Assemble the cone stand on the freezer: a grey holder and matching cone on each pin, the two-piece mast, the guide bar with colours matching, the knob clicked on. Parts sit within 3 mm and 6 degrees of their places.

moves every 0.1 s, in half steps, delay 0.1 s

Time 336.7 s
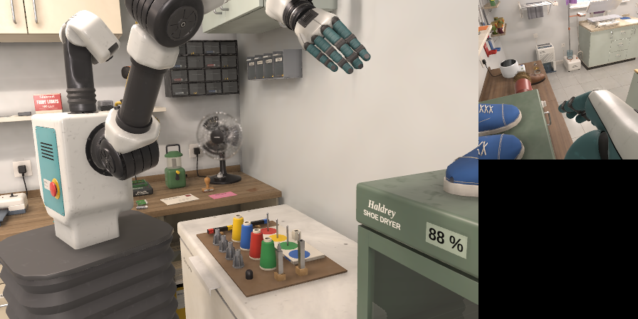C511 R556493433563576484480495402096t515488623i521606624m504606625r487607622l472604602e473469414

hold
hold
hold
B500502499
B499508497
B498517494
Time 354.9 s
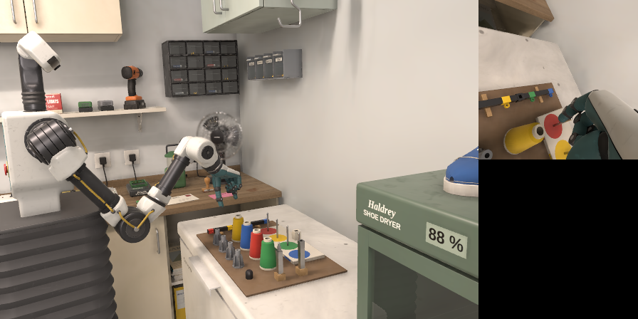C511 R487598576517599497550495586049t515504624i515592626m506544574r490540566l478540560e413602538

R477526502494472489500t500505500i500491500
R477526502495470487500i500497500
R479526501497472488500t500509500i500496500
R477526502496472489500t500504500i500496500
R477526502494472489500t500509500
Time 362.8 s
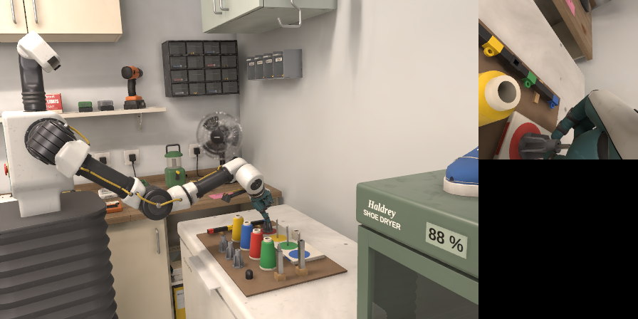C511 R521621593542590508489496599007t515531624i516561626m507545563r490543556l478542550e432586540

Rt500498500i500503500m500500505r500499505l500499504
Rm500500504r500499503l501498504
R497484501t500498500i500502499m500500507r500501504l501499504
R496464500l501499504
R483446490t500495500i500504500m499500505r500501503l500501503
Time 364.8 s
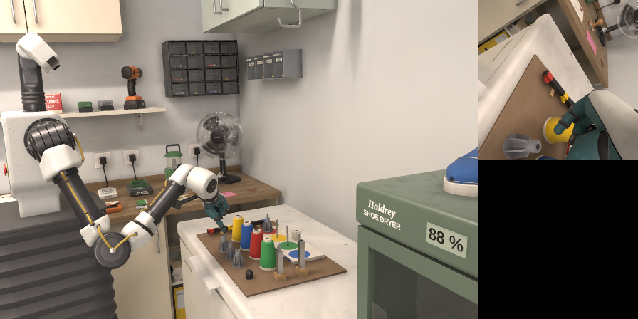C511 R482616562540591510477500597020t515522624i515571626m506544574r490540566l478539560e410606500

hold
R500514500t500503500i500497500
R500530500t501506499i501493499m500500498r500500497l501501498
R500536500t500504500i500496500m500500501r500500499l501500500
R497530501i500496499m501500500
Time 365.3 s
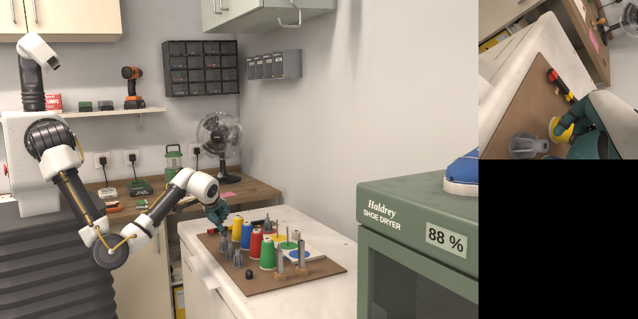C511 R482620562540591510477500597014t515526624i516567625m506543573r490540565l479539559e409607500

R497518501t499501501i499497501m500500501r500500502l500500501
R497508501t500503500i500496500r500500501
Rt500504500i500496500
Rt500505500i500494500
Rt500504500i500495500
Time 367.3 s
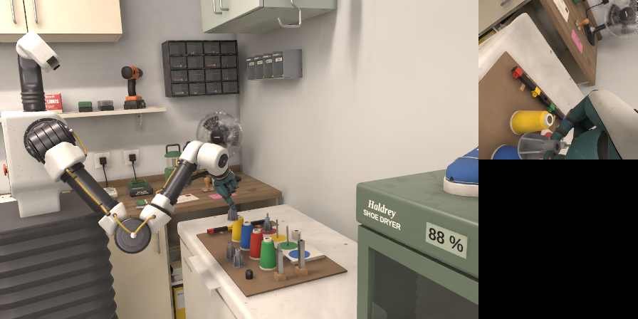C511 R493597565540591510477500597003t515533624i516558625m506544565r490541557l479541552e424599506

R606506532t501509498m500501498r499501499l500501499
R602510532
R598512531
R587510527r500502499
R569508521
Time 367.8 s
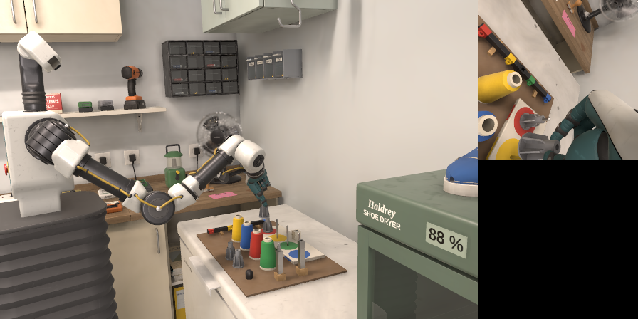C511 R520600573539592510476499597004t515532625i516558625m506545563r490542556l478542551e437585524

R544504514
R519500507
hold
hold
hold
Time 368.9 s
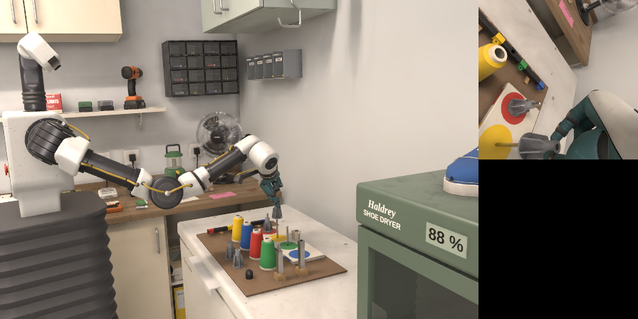C511 R528602575540591510477500597004t515532625i516558625m506545563r490543556l478542551e443575531

R496506500
R496506500
R497504501
R497502501
hold
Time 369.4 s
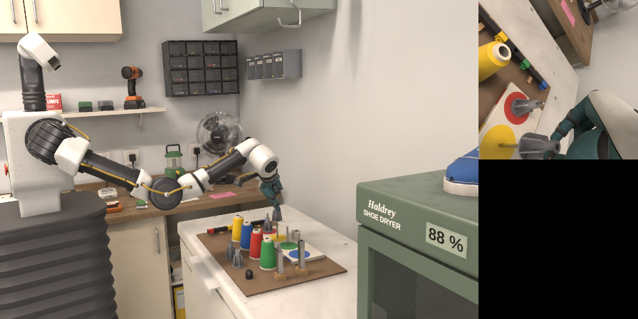C511 R528605576540591510477500597004t515532625i516558625m506545563r490543556l478542551e442576531

hold
hold
R496510500
R496526500
R496538500
R497542501
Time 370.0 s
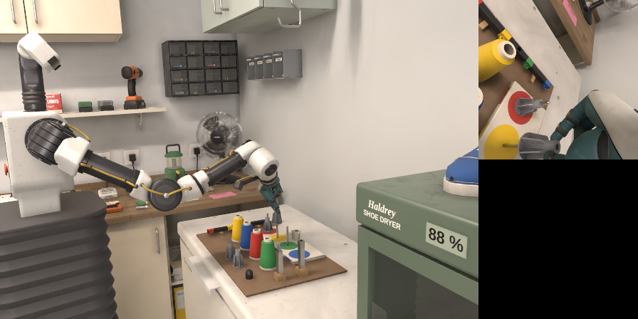C511 R528608576540591510477500597004t515532625i516558625m506545563r490543556l478542551e442577530

R497544501
R497542501
R497532501
R496522500
R496510500
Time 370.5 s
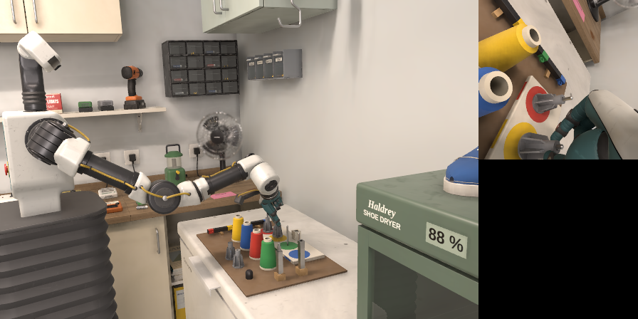C511 R528619576540591510477500597004t515532625i516558625m506545563r490543556l478542551e441579531

Ri501492498
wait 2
Rt502510497
Rt501505499i501496499
Rt500499500i500500499
R497498501t500498500i500502500
Rt500496500i499504500
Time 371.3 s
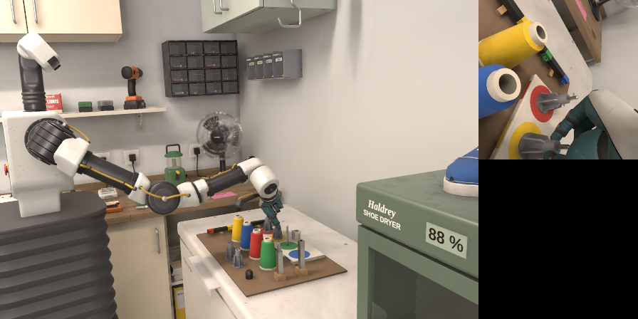C511 R528621575540591510477500597005t515532625i516558626m506545563r490543556l478542551e440579530

R497498501t500493500i499509500m500500502r500499502l500499501
Rt500495500i499507500m500497504r500496503l501497503
Rt500499500m500500505r500499505l501498505
R497490501t500499500i500503500m500498506r500499504
R496474500m500500507r500502505l500500502
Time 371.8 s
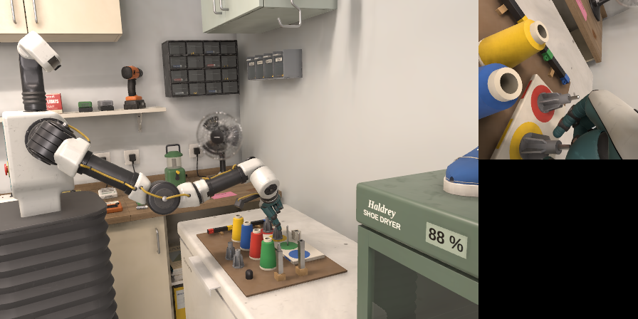C511 R528621576540591510477500597014t515526625i515567626m506543566r490540559l479539554e440579531

R492454498t500496500i500504500r500499505l500500502
R473444483498502499500m500501504
R452444466500504500500r500499503
R431460450500506500500l501500502
R419476442500506500500
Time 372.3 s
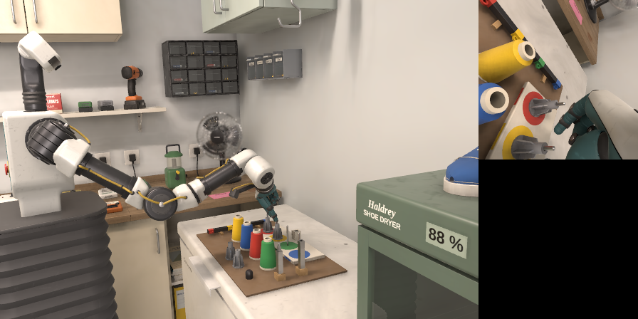C511 R524611572541591509478500598020t515523625i515572626m506543574r490540565l478539557e438584526

R413488440499506502500
R413490440499508502500l500500501
R413490441501508503500
R414490442501506503500
R419506447499506502500
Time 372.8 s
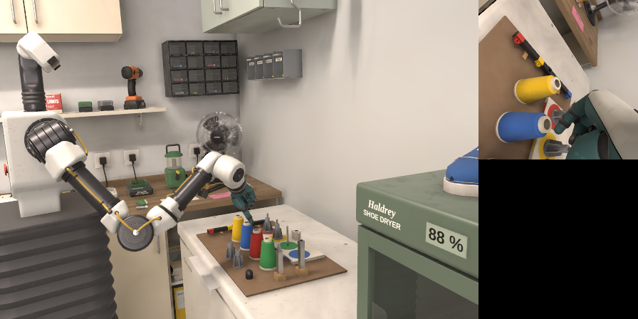C511 R502607557541591506485500599020t515522625i515572626m506543574r490540566l479539559e425597501

R429528454499506502500
R453542469
R477540487
R494526499
hold
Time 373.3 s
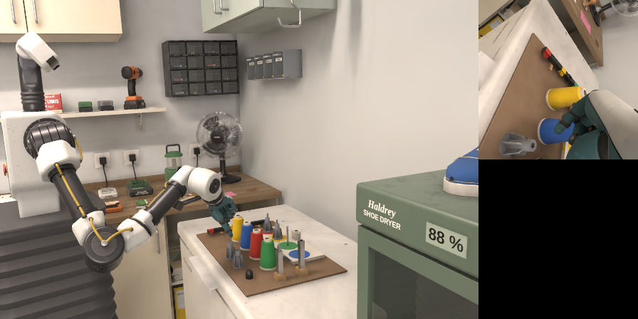C511 R488614546541591505488500599020t515522625i515572626m506543574r490540566l479539559e413597479

R501500503
hold
hold
hold
hold
hold
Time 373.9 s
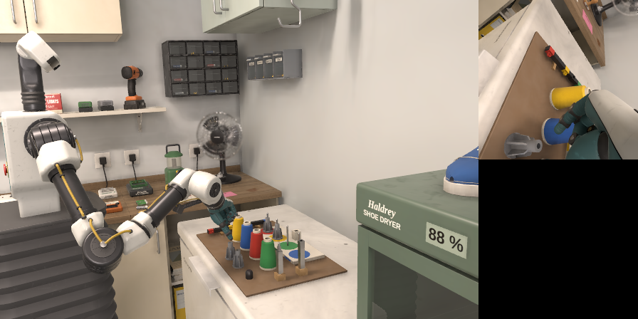C511 R488616547540591505488500599020t515522625i515572626m506543574r490540566l479539559e413597479

hold
R501514503t500502500i500497500
R501530503t500505500i500494500
R499538502t501505499i501494499r500500499
R497532501t500505500i500494500
R497518501t500505500i500494500
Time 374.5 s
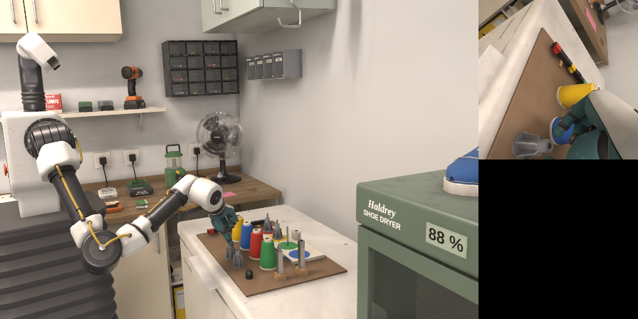C511 R488622547540591505488500599013t515527624i516566625m506543574r490540566l479539559e411599481

R500506500t500503500
Rt500504500i500493500
Rt500504500i501494500
Rt500504500i501493500r500500501
Rt500502499i500496498
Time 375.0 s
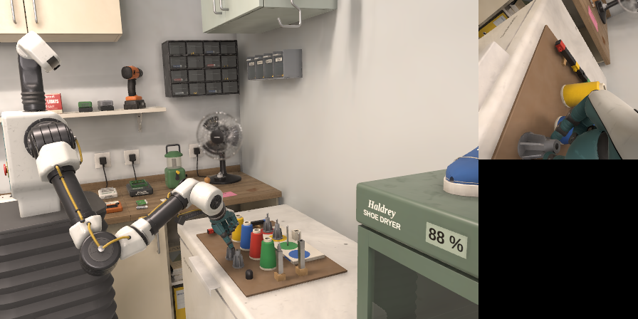C511 R489624547540591505488500599005t515531625i516559626m506544574r490540566l479539559e410600482

Rt501507498i501492497m500500498r500500498l500500499
Rt501510497i501491496m500500497r500500497l501500497
Ri501492497m500500497
Rm500500497r500500497l501501497
Rm500500497r500500497
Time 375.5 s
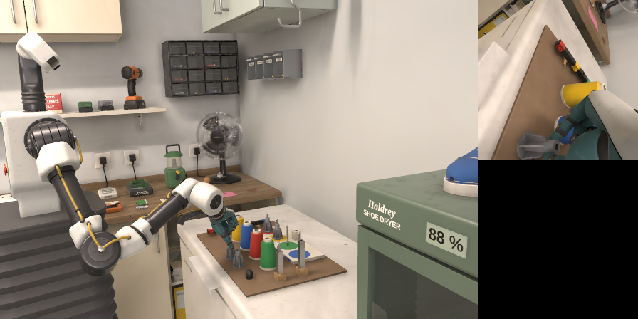C511 R489624547540591505488500599004t515532624i516557625m506544571r490540563l479539557e410600482

R497484501m500500497l500500498
R497460501m500500497r500500497l500500498
R499430502
R503404504t502510498i501492498m500500497r500501497l500501498
R516394508
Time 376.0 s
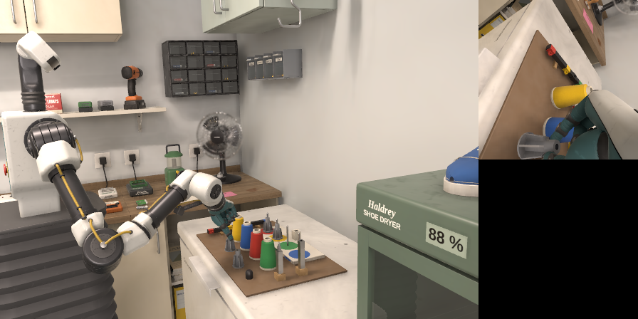C511 R489615547540591505488500599004t515532624i516557625m507544567r490540559l479540554e412598480

R541402512
R568430519t502509497m500500497r499501498l500501498
R595462524
R606492528
R608506529m500501499r500502499
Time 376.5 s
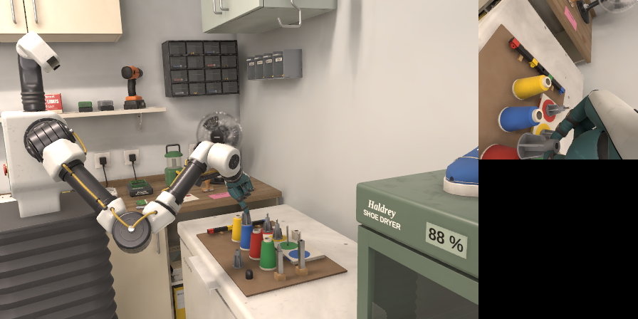C511 R505597550540592505488500599004t515532624i516558626m507544563r490541556l478541551e428591492

R604512527
R596512525
R586510523
R569508517
R546504510
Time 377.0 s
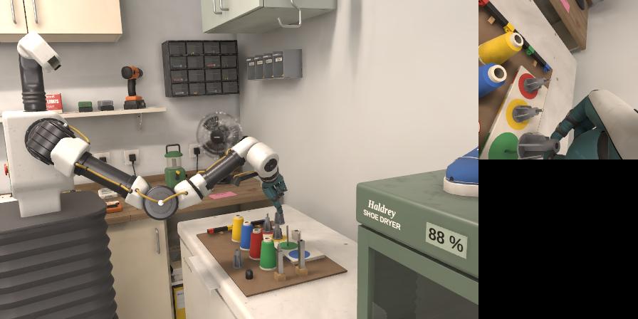C511 R531600557539592505488500599004t515532624i516558626m507545562r490543556l478542551e442579516

hold
R504498502
hold
hold
hold
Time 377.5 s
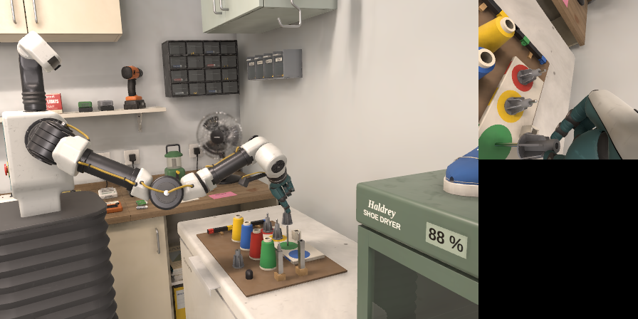C511 R535601558540591505488500599004t515532624i516558626m507545562r490543556l478542551e446573521

hold
R496496500
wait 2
R496496498
hold
R496496500
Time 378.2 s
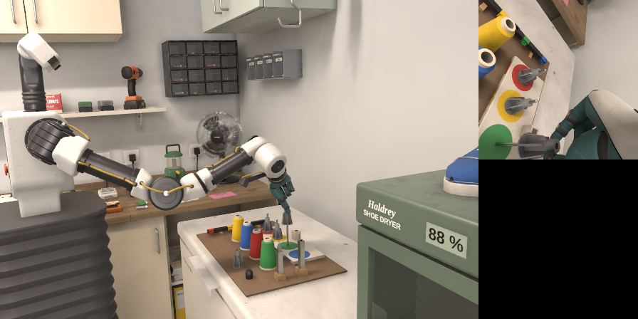C511 R535601558540591505488500599004t515532624i516558626m507545562r490543556l478542551e445573521

hold
R496500503
R497504505
R497506505
R496506503503500499500
R496506500
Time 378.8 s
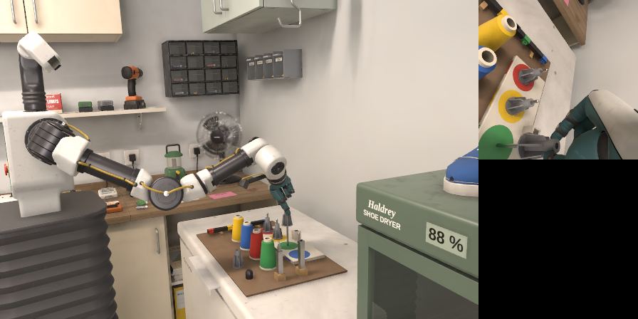C511 R535603559540591505488500599004t515532624i516558626m507545562r490543556l478542551e445573521

R496506498
hold
hold
R497496501
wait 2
R496510500503500499500
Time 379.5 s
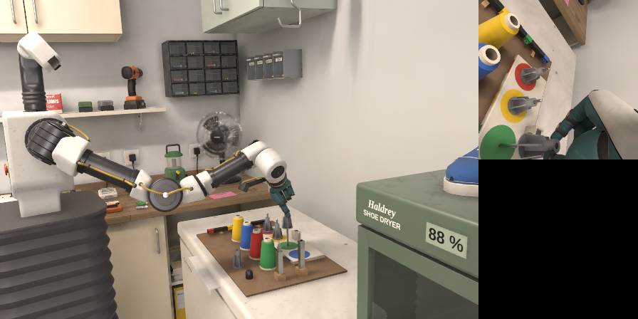C511 R535605558540591506488499599004t515532624i516558626m507545562r490543556l478542551e445574521

R496526498504500500500
R496538498
R496540498
R496544500
R496542500
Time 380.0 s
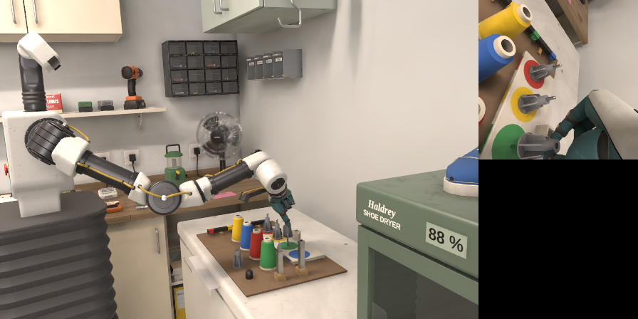C511 R535613558540591507488497599004t515532624i516558626m507545562r490543556l478542551e444576520

R496532500
R496522500
R497510501
hold
hold
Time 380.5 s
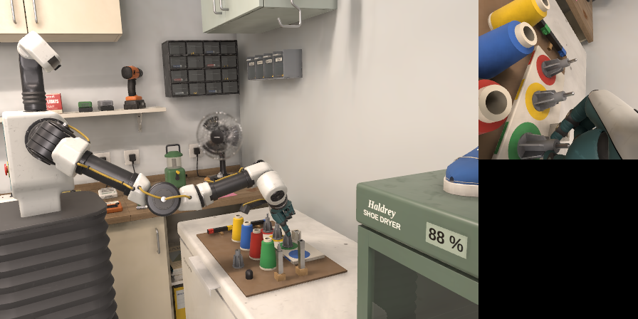C511 R535621558540591508488497599004t515533624i516558626m507545562r490543556l478542551e443577520

hold
hold
hold
R495494502
hold
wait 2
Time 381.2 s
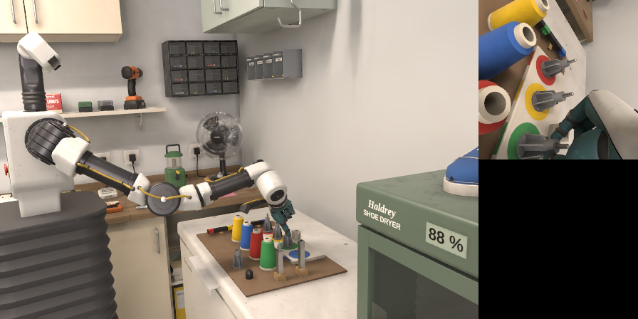C511 R535620558540591507488497599004t515532624i516558626m507545562r490543556l478542551e443577520

Rt501504499i501495498
Rt501500500i500499500
R497498501t500498500i500502500
Rt500496500i499504500
Rt500494500i499509499m500500502r500499502l500499501
Rm500497504r500497503l501498505
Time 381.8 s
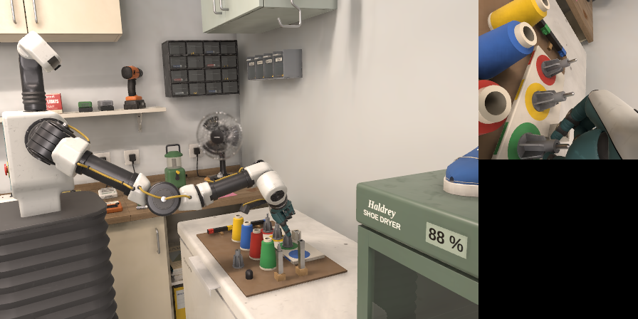C511 R535621558540591507488497599008t515530624i516560626m507545562r490543556l478542551e443577520

Rt500499500i500505500m500500505r500499505l500499504
R496494500i500501500m500498505r500499503l500499503
R496484500t500499500i500502500m500500507r500501505l500499504
R496464500i500501500r500499505l501499504
R483446490500498500500t500496500i500503500m499501504r500499505l501500504
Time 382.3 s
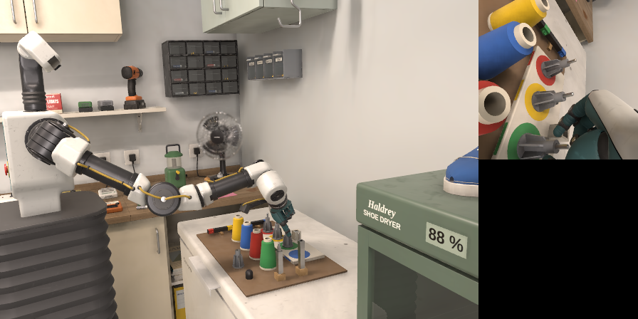C511 R535620558540591508488497599014t515526624i515568625m507543569r490541561l478539556e443577520

R459442474500494500500
R436452457500490500500i500502500m500500502
R418468448500486500500t500499500m500500501
R412482443498484499500
R411488445498484499500
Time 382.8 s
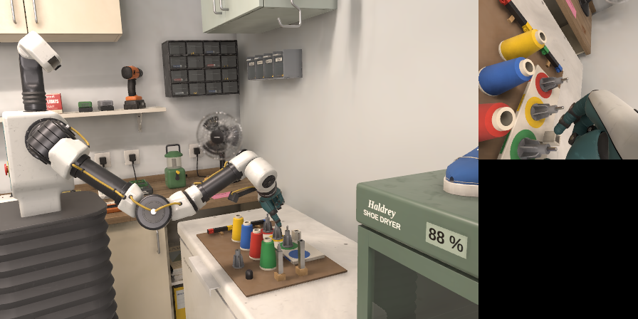C511 R524609551540591510482497598020t515523624i515571626m506543574r490540566l479539560e437585506

R411490445497482501500
R409490444497482501500
R413500446499484502500
R423520453500486500500
R441536466500490500500
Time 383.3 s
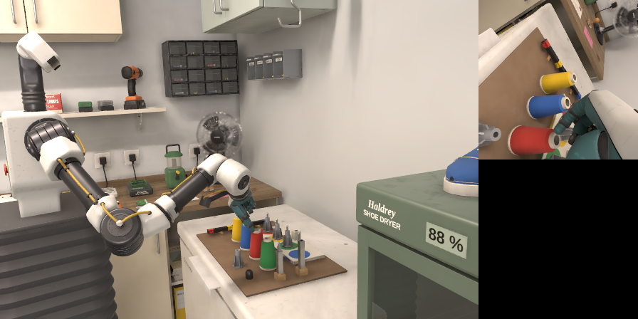C511 R502607536540591513468500595020t515523624i515571626m506543574r490540566l479539560e425584474

R468542483
R491532496
R499516502499498502500
hold
R500496500500500500500
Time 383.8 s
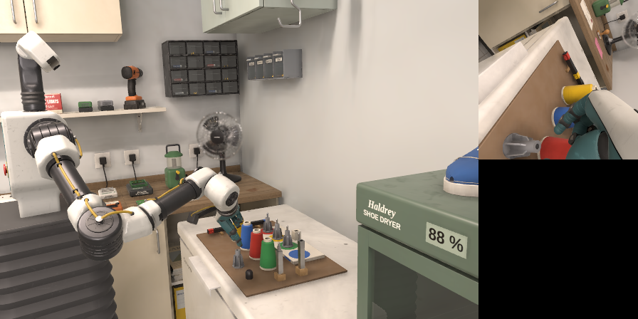C511 R494616531539591515463500593020t515523624i515571626m506543574r490540566l479539560e419580463

hold
hold
hold
hold
R498498504
R501498503
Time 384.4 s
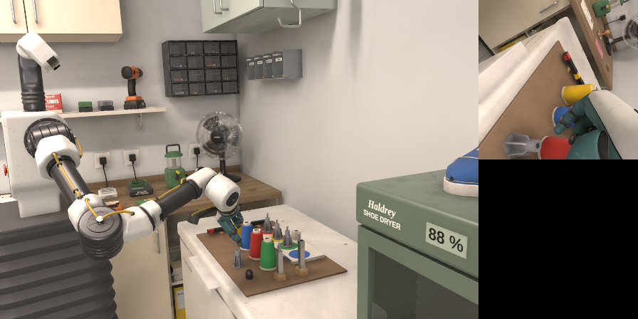C511 R494616531539591515463500593020t515523624i515571626m506543574r490540566l479539560e419580463

hold
R499498502
hold
hold
R497514501t500501500i500499500
R497530501t500505499i500494499m500500499r500500499l500500499
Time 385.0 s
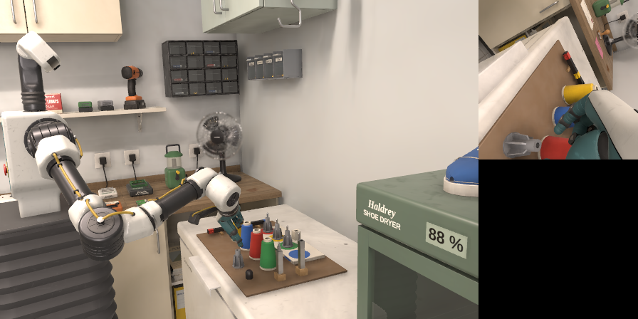C511 R494616531539591515463500593020t515523624i515571626m506543574r490540566l479539560e419580464

R497536501t500505500i500495500m500500501r500501500l500499500
R499530502i500497499m500500499r500500499l500500499
R499518502i500497500m500500501r500500501l500500501
R497506501t500503500i500496500
Rt500504500i500497500
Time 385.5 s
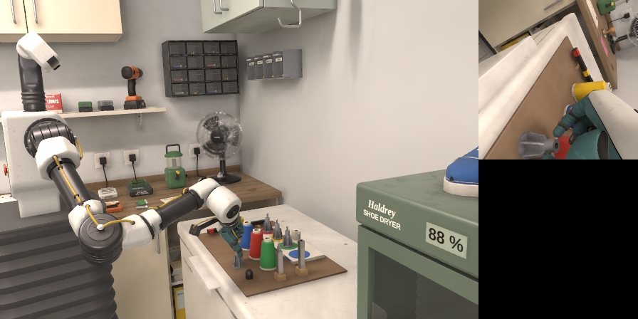C511 R494624531539591515463500593012t515527624i515566625m506543574r490540566l478539560e417585467

Ri500496500
Rt500504500i500496500
Rt499504500
Ri500496500
Rt500501500i500499500
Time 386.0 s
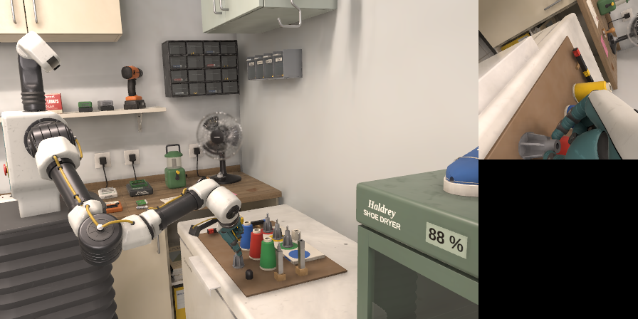C511 R494624531539591515463500593005t515532624i515561625m506543574r490540566l478539560e417585467

Rt501504498i501495498m500500499r500500498l501500498
Rt501508497i501492497m500500497r500500497l501500497
hold
R499484502t501508498m500500497r500500497l501500497
R499460502m500500497r500500497
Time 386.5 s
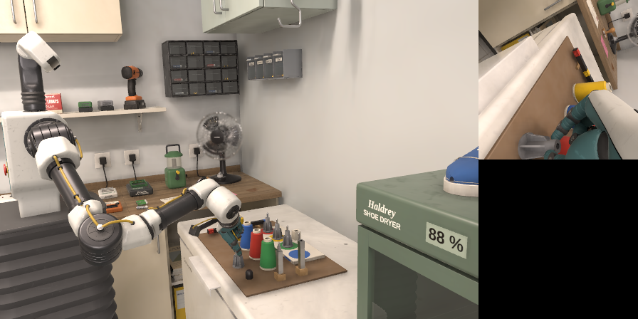C511 R494624531539591515463500593003t515533624i516559625m506543572r490540564l479539557e417585466

R499428502m500500497r500500497l501500497
R502404501m500500497r500500497
R517394506500506500500m500500497r500500497l500500498
R543402511500514500500
R571430518500524500500m500500497r500501498l500501498
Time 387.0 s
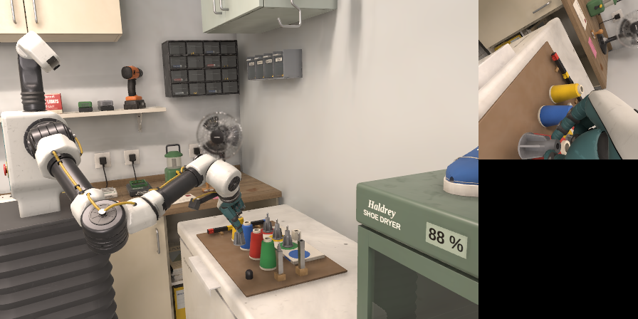C511 R497603532539591514466500594003t515533624i516559625m506544568r491540559l479539554e422576463

R594466522500530500500
R607492526500534500500t502508498m500500497r499501498
R612506526500536500500
R610512525498536499500m500501498r499501499l500501499
R608514524498536499500
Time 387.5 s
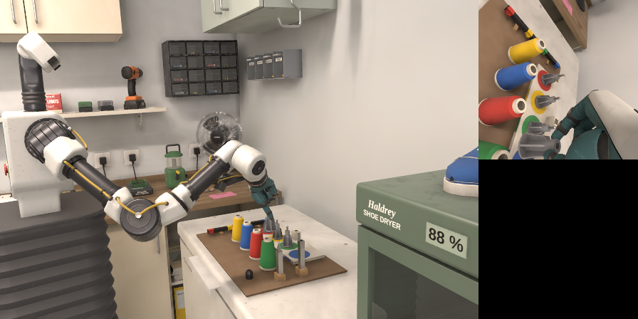C511 R523598537541591504493499600003t516534624i516559625m507544564r490541557l479540552e435582490

R591512523499530497500
R569510517499524497500r500502499l500501499
R542506509497516496500
hold
hold
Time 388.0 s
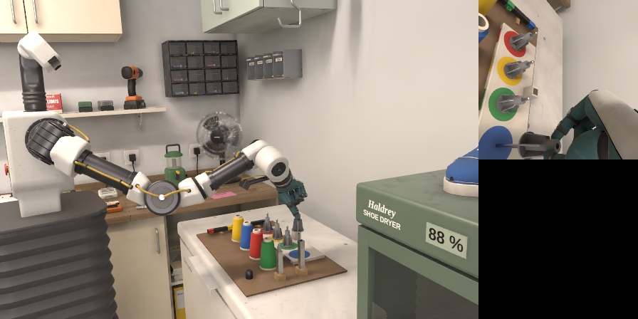C511 R542601541540591494514500599004t516534624i516559625m507545563r490543556l478542551e445574512

hold
R498496499
R499498502
R499502502
R497506501
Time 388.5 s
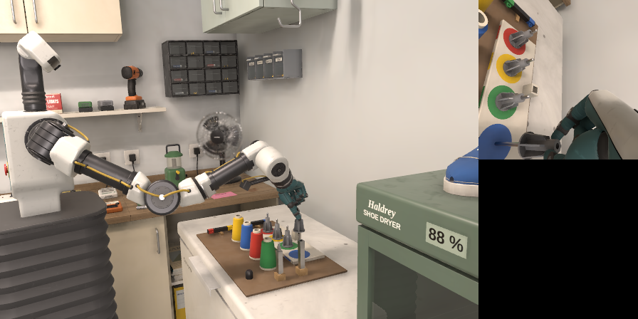C511 R542601541541591494514500599004t516534624i516559625m507545563r490543556l478542551e445574512

R496506500
R496506500501500498500
R496506500
R496506500
hold
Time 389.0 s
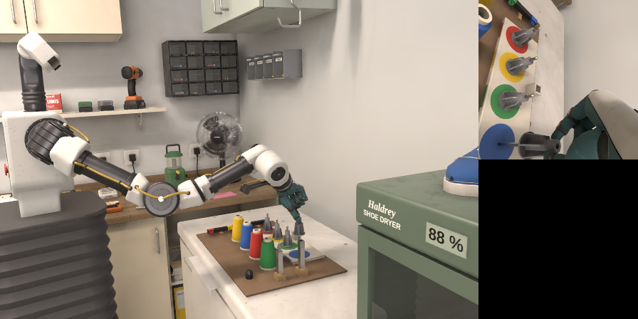C511 R542604541542591494514500599004t516534624i516559625m507545563r490543556l478542551e444575512

R497500501
hold
hold
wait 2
R496494500
R494494499
